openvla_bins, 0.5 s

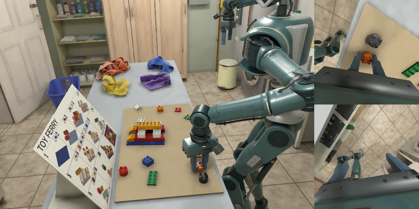R 424 -392 1531, 5 88 47, 52 -43 74, 110. L 148 220 888, 4 88 48, -95 19 -26, 31. Base. Camera 644, -5 -88 -47

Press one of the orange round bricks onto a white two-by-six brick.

128 128 128 128 128 128 255 100 78 155 129 144 135 45 128 128 128
